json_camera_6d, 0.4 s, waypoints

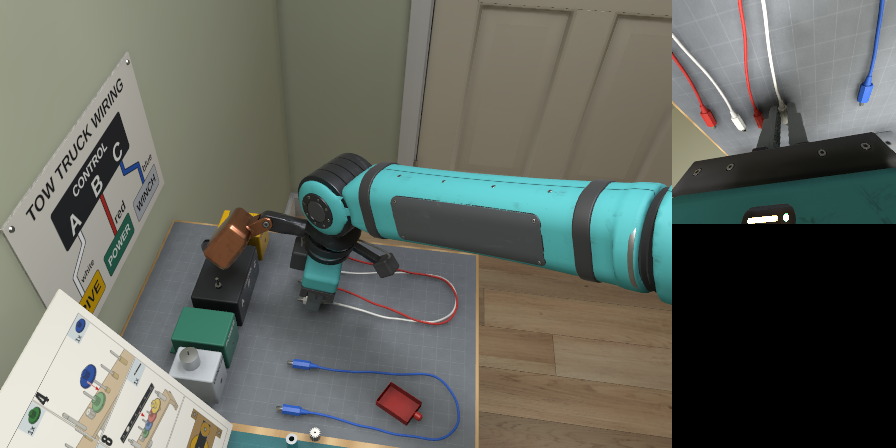R -32 111 940, -17 66 73, -14 72 -68, 11. Camera 780, 0 -69 -73
{"arm": {"position": [-0.032, 0.111, 0.940], "rotation": [0.976, 0.216, 0.034, -0.135, 0.720, -0.681], "gripper": 0.011}}

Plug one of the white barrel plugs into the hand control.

{"arm": {"position": [-0.077, 0.102, 0.901], "rotation": [0.975, 0.223, 0.022, -0.150, 0.721, -0.677], "gripper": 0.000}}
